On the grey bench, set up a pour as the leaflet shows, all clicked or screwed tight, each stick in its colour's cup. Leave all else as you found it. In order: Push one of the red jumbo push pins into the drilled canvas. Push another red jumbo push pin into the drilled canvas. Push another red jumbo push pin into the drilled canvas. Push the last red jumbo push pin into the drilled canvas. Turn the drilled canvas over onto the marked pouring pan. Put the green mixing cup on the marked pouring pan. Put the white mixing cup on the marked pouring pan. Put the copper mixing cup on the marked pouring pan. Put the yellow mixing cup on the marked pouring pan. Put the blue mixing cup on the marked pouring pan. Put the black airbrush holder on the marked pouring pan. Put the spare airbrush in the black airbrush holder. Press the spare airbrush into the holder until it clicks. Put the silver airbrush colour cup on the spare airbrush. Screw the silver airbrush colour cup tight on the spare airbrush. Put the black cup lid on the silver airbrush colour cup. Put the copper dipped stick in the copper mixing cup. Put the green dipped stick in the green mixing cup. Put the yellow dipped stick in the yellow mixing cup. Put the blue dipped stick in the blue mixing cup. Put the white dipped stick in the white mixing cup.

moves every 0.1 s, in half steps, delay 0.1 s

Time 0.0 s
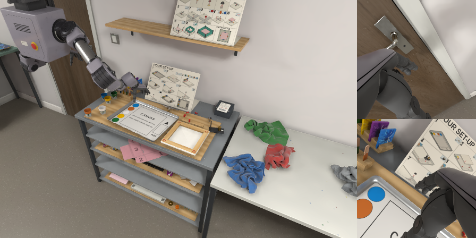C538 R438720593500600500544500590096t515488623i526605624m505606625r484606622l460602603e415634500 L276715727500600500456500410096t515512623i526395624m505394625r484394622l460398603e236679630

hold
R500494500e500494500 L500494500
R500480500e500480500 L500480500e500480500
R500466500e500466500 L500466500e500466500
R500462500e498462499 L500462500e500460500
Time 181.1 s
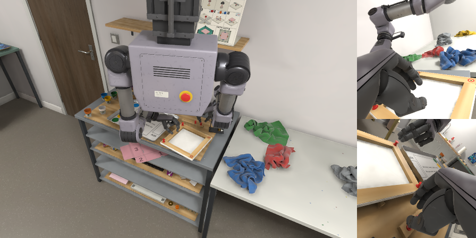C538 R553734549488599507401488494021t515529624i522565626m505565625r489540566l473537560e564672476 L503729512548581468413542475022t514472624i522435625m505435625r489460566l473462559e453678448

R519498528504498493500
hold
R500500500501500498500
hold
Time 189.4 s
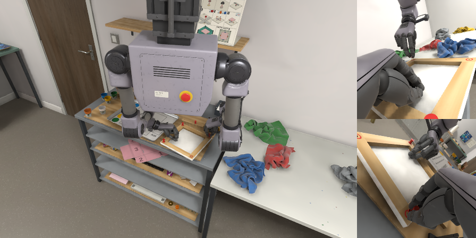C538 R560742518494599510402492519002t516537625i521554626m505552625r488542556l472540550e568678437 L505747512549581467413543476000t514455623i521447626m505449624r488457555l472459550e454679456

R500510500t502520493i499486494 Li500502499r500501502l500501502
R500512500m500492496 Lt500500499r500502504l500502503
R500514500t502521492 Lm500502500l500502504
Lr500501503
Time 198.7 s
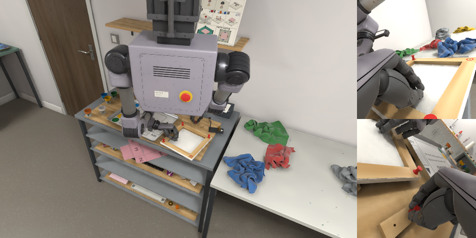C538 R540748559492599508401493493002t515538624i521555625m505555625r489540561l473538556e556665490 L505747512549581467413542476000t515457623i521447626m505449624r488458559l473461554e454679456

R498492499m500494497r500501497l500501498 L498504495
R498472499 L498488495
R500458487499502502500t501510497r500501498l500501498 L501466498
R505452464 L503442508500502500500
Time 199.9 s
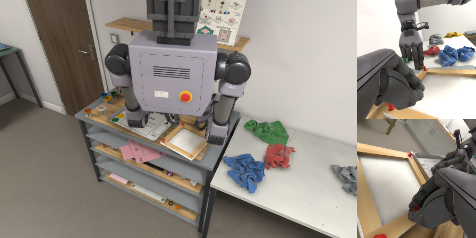C538 R547735518492599509400492501002t515538624i521555625m505555625r488542556l472540551e554678441 L505731529542581460409541489000t514458623i521448626m505450625r488458560l473461554e457677474

R518494390500506500500
R516496400500506500500
R514496413
R514496421499504502500 Lm500501499
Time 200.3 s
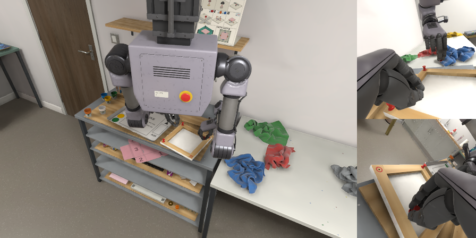C538 R550734497493599509400492506002t515538624i521555625m505555625r488542556l472540551e559675419 L505731529542581460409541489000t514458623i521448626m505450625r488458560l473461554e457677474

R509496448499504502500
R504498475
R500500496 Lm500501500
hold
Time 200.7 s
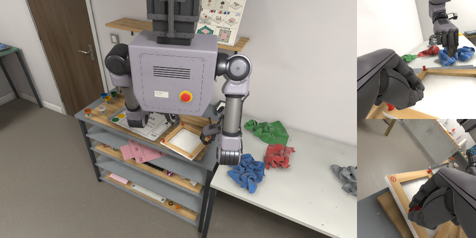C538 R551733490492599509401491508002t515538624i521555625m505555625r488542556l472540551e562672411 L505731529542581460409541489000t514458623i521448626m505450625r488458560l473461554e457677474

hold
hold
B500501499
B501505490
B502512474
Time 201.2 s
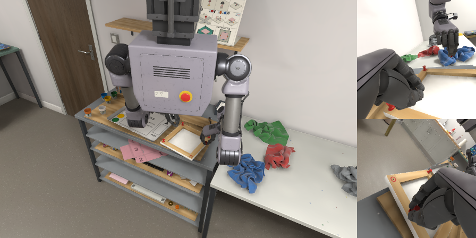C538 R552733490492599509401491508002t515538624i521555625m505555625r488542556l472540551e562672411 L505731529542581460409541489000t514458623i521448626m505450625r488458560l473461554e457677474

Lt500497500 B504520456
Li500503499 B506527442
B507531435
B507532433
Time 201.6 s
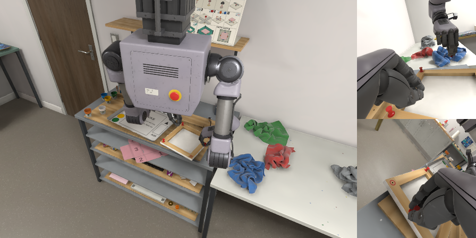C538 R549733486493599510403491523002t515538624i521555625m505555625r488542556l472540551e546672407 L509731532535581454409541503000t514458624i521448626m505450625r488458560l473461554e453677485

L500500500 B507529437
Lt500498499 B506524447
B504517463
B501509481
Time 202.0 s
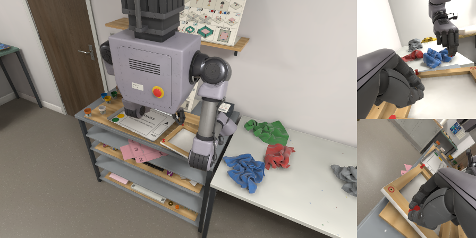C538 R546733483495599511408491537002t515538624i521555625m505555625r488542556l472540551e533672405 L513731534528582449410541516000t514458624i521448626m505450625r488458560l473461554e451677494

B499505489
B498509479
B498519461
B497527445
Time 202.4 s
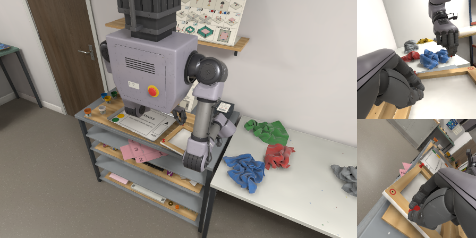C538 R544733480496599511411491544002t515538624i521555625m505555625r488542556l472540551e524672403 L515731533524581447412541523000t514458623i521448626m505450625r488458560l473461554e449677500

B496532435
Rt500510497r500501499 B496533432
B497532434
B497527445
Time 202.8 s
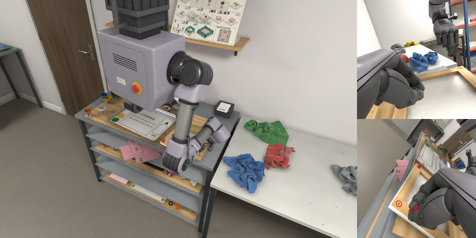C538 R536733474498599512419491558002t515538624i521554625m505555625r488543556l472540551e508672402 L517732532515581444417541537000t514458623i521448626m505450625r488458560l473461554e447677508

B498519461
B499510479
hold
hold
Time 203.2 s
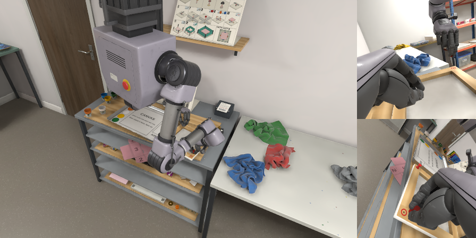C538 R532733472499599512425491565002t514538624i521554625m505555625r488543556l472540551e493672402 L518731531509582443421541545000t514458623i521448626m505450625r488458560l473461554e447677515

hold
hold
hold
L499528502
L499554502
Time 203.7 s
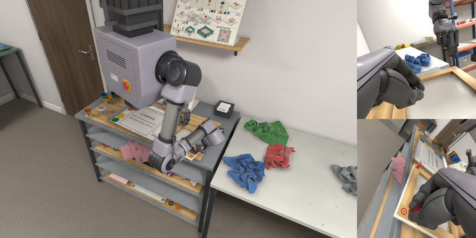C538 R532733472499599512425491565002t514538624i521554625m505555625r488543556l472540551e494672402 L518731531510581443420541545000t514458623i521448626m505450625r488458560l473461554e447677515

L499564502
L499556502501500498500
L499546502
L499534502
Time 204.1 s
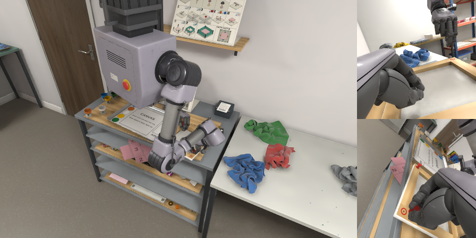C538 R532733472499599512425491565002t514538624i521554625m505555625r488543556l472540551e493672403 L518744531510581442421541545000t514458623i521448626m505450625r488458560l473461554e451675521

L502518501
L500508500
hold
hold
hold
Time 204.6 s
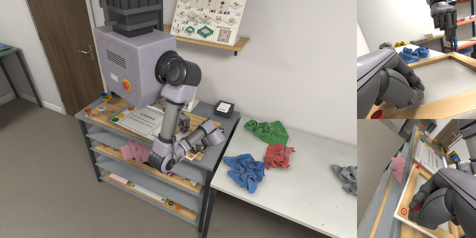C538 R532733472499599512425491565002t514538624i521554625m505555625r488543556l472540551e493672403 L518747531510581443421542545000t514458623i521448626m505450625r488458560l473461554e452675522

L498508499
hold
L498510499
hold
hold
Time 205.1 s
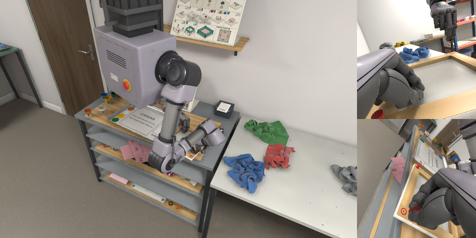C538 R532733472499599512425491565002t514538624i521554625m505555625r488543556l472540551e493672403 L519747532511581443421542545000t514458623i521448626m505449625r488458560l473461554e453674523

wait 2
R492514507
R485526515
R482532518
R485530515501500498500
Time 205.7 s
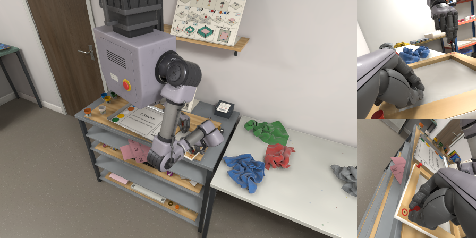C538 R530737474499599512425491565002t514538624i521554625m505555625r488543556l472540551e491673407 L519747532511581443421542545000t514458623i521448626m505449625r488458560l473461554e453674523

R491524509
R493520505 Lt501494498i500504498m500504499r500501501l500501501
Lt502486495i499509497m500508497
Lt503480492i499512495m500511495r500500498l500500499
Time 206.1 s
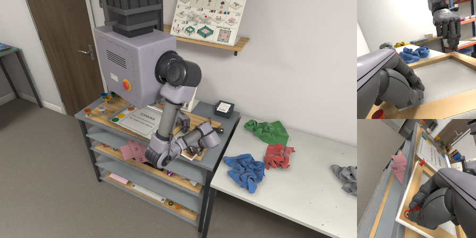C538 R529741476500599513425491565002t514538624i521554625m505555625r488543556l472540551e489673409 L519747532511581443421542545000t514457623i521448626m505449625r488459560l473461554e453674523

R501500498 Ll500499498
hold
Rt502513495i499493497m500493496 Lr500499498l500499498
R498504499t503518493i499491496m500490495 L495510497r500499498l500499498
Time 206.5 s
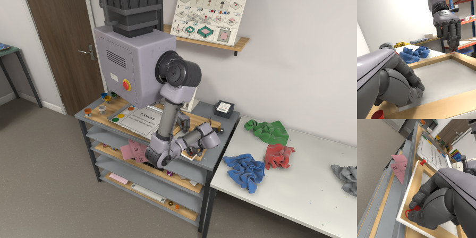C538 R529742476500599513425492565002t514538624i521554625m505555625r488543556l472540551e489673409 L519747532511581443421542545000t514454623i521448626m505449624r488459558l472461553e453674523

R498508499
R500512500t502518493i499490496 Lt502491496i499508497m500507497r500499498l500499498
R500512500 Lt501500500i500503499m500502500r500499498l500499498
R499510497 Lt501501500i500502499r500499500l500501500
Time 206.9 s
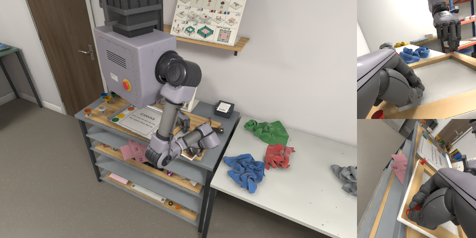C538 R529743476500599513425491565001t515538624i521554625m505555625r488543556l472540551e490673410 L519747532511581443421542545000t514455623i521448626m505449624r488457556l472460551e453674523

R497508496 Lr500501502l500501502
Lm500502500r500502504l500501503
Ll500501503
Lr500501503
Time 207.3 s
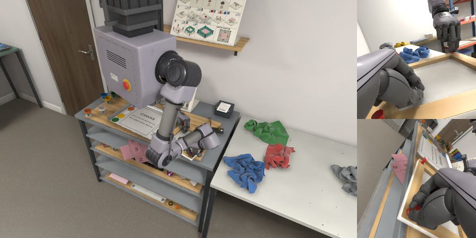C538 R529743476500599513425491565001t515539624i521554625m505555625r488543556l472540551e490673410 L519747532511581443421542545000t514457623i521447626m505449624r488458557l472460552e453674523

Ll500501502
R497508496t503521492i499489496m500487493 Lt500499499
R497512496t504526488i499486494m500485491
R497518496t504527488i499485494m500484491
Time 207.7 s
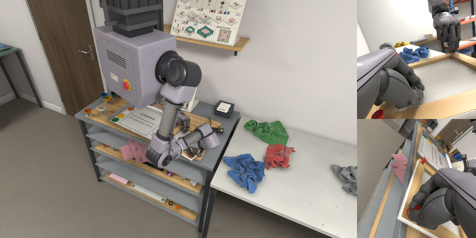C538 R529743476500599513425491565000t515539624i521554625m505555625r488543556l472540551e490673410 L519747532511581443421542545000t514457623i521448626m505449624r488459560l473461555e453674523

R497520496
R497520496 Lm500503500
R497518496t504528486m500486492
R497518496
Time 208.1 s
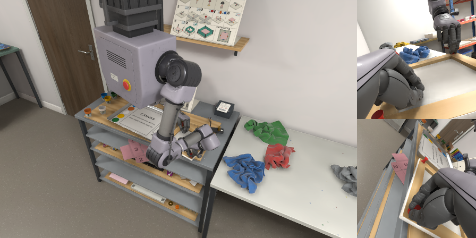C538 R529745476500599513425491565000t515540624i521554625m505555625r488543556l472540551e490674410 L519747532511581443421542545000t514458623i521448626m505449624r488459560l473461555e453674523

R496522498 L495510497
R496522498
hold
hold
R496518498
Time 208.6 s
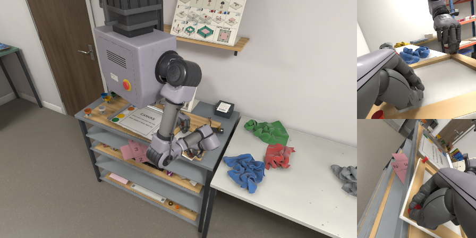C538 R529745476500599513425491565000t515540623i521554625m505556625r488543556l472540551e490674410 L519747532511581443421542545000t514458623i521448625m505450624r488459560l473461555e453674523

R496514498i499485493 Lt500498500
R496508498
R496502498
R496496498
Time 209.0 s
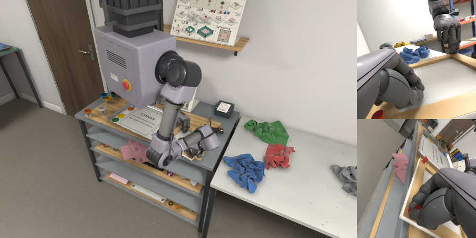C538 R529745476500599513425491565000t515540623i521554625m505556625r488543556l472540551e490674410 L519747532511581443421542545000t514458623i521448626m505449625r488459560l473461555e453675523

R496492498
R496490498
L496512495t501498499
L496512495i500503499
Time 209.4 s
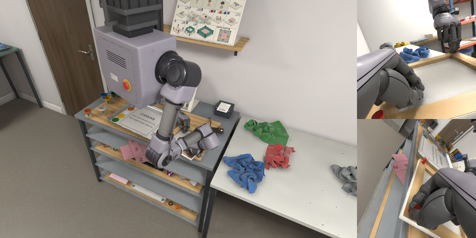C538 R529744476500599513425491565000t515540623i521554625m505556626r488543556l472540551e490674410 L519747532511581443421542545000t514458623i521448626m505449625r488459560l473461555e453675523

hold
L495510497
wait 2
R501500498t502514495i499492497m500492496 L496492495t501500500i500501500m500501500r500500501
R501502498t500501500i500499500m500499500 L496470495t500509501i501492501m500492501r500501503l500500502
Rt500499500i500501500m500501500 L498440495t500518502i502480502m500482501r500501505l500501504
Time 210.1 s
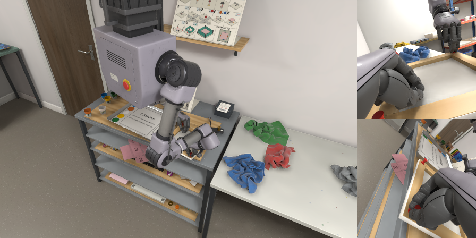C538 R529743476500599513425491565000t515540623i521554625m505556626r488543556l472540551e490673409 L518747532510582443421542545000t514458623i521448626m505450625r488459560l473461555e452675522

L500420500t500520501i502480501m500479501r500501505l500501504
Rt500500499i500501499m500501499 L496406500500498504500i501486499m500486500
Rm500502500 L488402501500494509500t500506500i500496498
Rt500496500i500505500m500505500 L474432502499490520500l500500501
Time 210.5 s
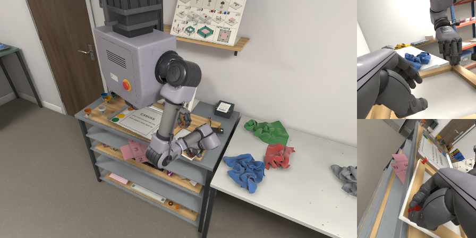C538 R529744476500599513425491565005t515538623i521556625m505558625r488543556l472540551e490674410 L518729531509582444420540544034t515478624i523428626m505429626r489460566l473462559e444677513

R499498502t500491500i501510500m500509500r500498505l500499504 L460472504500486530500m500499500
R499480502t501490500r500499505 L453502503500484536500
R500462500498502499500t500494501i500505500m500504500r500500506l500499505 L453512503501482537500
R510450498498508499500t500498501m500500499r500499505l500499504 L455516504501482537500
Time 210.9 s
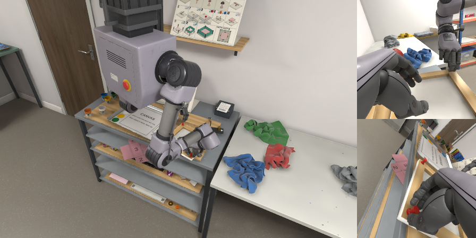C538 R529741476500599512425492565022t515529623i522566625m505566625r488542560l473539555e489673409 L509724532498583444409522536036t515479625i523428625m505428626r489460566l473462560e439678508

R521444499497514501500i500499500m500499500r500499505l500499504 L454516506501482537500
R538448497496524503500t500501500m500499500r500498504 L454518506501484537500
R547456497496532503500 L454516506502484535500
R552464495496536503500 L455516504502482535500
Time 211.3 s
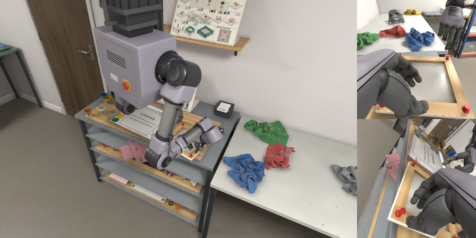C538 R533731476501599511431493572022t515528624i522565625m505565625r489541565l473538559e490673406 L501727533485582444403500525036t515479625i523428625m505428626r489460566l473462560e436679506

R549468496496538503500 L455518504502482535500
R551470497496538503500 L454518506503484538500
R548470498497538501500 L453518505503484538500
R548470498496538500500 L453516505505482534500
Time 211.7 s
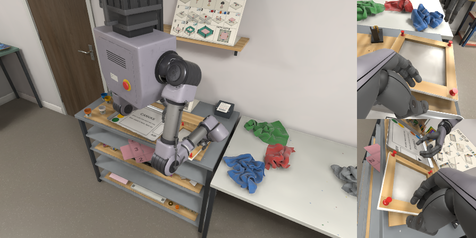C538 R545723475501600507456494590022t515529624i522565625m505565625r489540566l473538559e499671396 L489730534471576442405472511036t515479625i523428625m505428626r489460566l473462560e433679503

R547468497495538502500 L449516507505480534500
R547470497495536502500 L451514508508480533500
R548470498495536502500 L452514511511480531500
R547472497495538502500 L450512510514478530500
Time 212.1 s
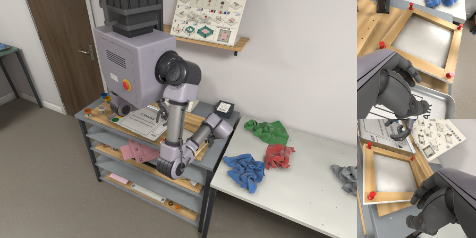C538 R553718474501600504478497597022t515529624i522565625m505565625r489540566l473538559e503671393 L480733535463571440412452498036t515479625i523428625m505428626r489460566l473462560e430678501

R547470495497538501500 L449512512516478531500
R547470495497538501500 L449510512517478529500
R549470496495538502500 L452510511517478529500
R546470499495538502500 L451510513515478528500
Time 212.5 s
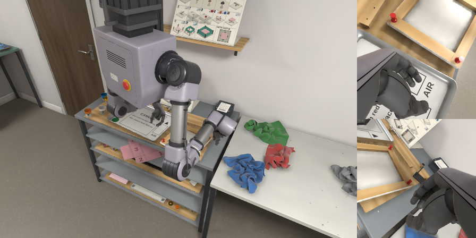C538 R563712473500600501505499600022t515529624i522565625m505565625r489540566l473538559e509670390 L470735537458569441426436479036t515479625i523428625m505428626r489460566l473462560e426678497

R548468498495538502500 L451512513517476529500
R549470496495536502500 L451512513517478529500
R551470497495538502500 L450510510517478529500
R551470497496538500500 L451508513517478529500
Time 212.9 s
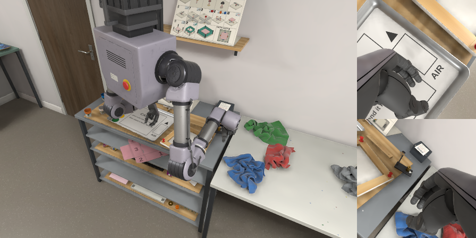C538 R574705472498600497534504594022t515529624i522565625m505565625r489540566l473538559e516671392 L458737540453566441447426459036t515479625i523428625m505428626r489460566l473462560e421677494

R549468496496538500500 L449508512518478527500
R549468496495536502500 L451506515520478526500
R547470497495534502500 L455502517520480522500
R530482498497520501500 L472500510513488514500
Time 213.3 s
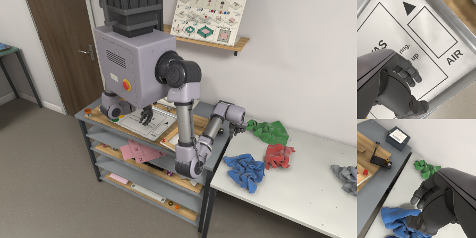C538 R584698472495600494557507582022t515529624i522565625m505565625r489540566l473538559e523672396 L448739543451565442470424442036t515479625i523428625m505428626r489460566l473462560e418676492

R510494498498508499500 L487498503
L498500499502500501500
R499500502
hold
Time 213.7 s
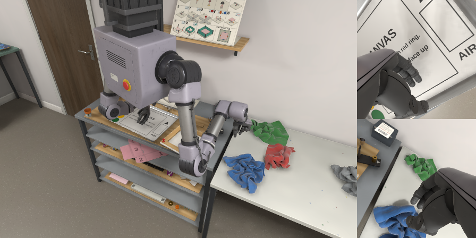C538 R587697471495600494563508578022t515529624i522565625m505565625r489540566l473538559e524672397 L445738544450565443475426438036t515479625i523428625m505428626r489460566l473462560e417676492

L503500499
hold
hold
L503500499
hold
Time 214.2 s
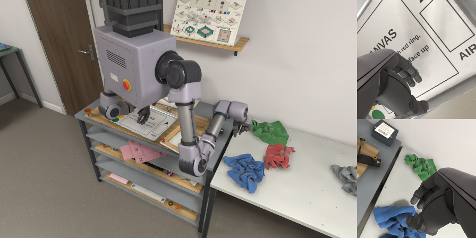C538 R587696472495600494562508578022t515529624i522565625m505565625r489540566l473538559e524672398 L445738544450565443475426438036t515479625i523428625m505428626r489460566l473462560e418676492

hold
hold
R515490497499510502500 L483494511512492506500
R529484497499518502500 L467488521523484512500
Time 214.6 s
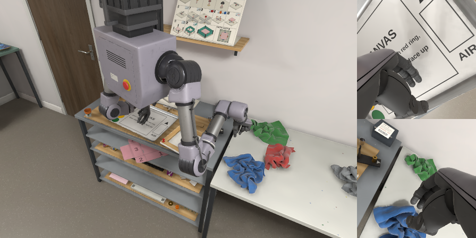C538 R587696471495600494563508577022t515529624i522565625m505565625r489540566l473538559e525672397 L445738544450565443475426437036t515479625i523428625m505428626r489460566l473462560e417676491

R526486498499516502500 L458486525530480516500
L457486523531480518500
L456488520531482518500
L457488518532482517500
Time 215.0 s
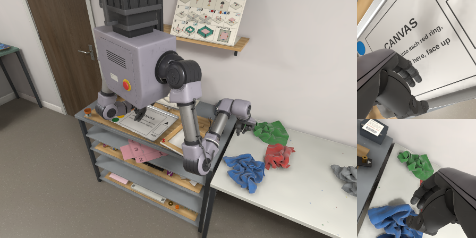C538 R591694471493600494569509571022t515529624i522565625m505565625r489540566l473538559e528671398 L437736549450571450493439421036t515479625i523428625m505428626r489460566l473462560e413674488

L459488519530482516500
L459488519530482516500
L460486520532482517500
L460484520533484515500
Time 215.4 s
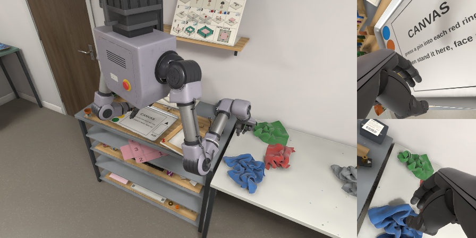C538 R591694471493600494569509571022t515529624i522565625m505565625r489540566l473538559e528672398 L428733553448575460510458410036t515479625i523428625m505428626r489460566l473462560e409673486

L467480521536486509500
L471476521539488507500
L477470518538492504500
L482468518539496502500
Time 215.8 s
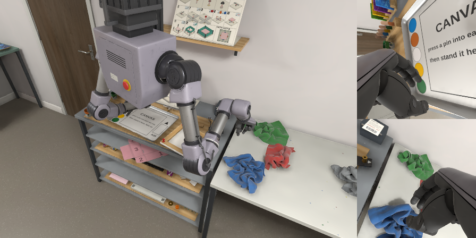C538 R591694471493600494569509572022t515529624i522565625m505565625r489540566l473538559e528672398 L421729558446580474521484404036t515479625i523428625m505428626r489460566l473462560e405670482

L484468519540496501500
L484468519540496501500
L484468519540496501500
L484468519540498501500
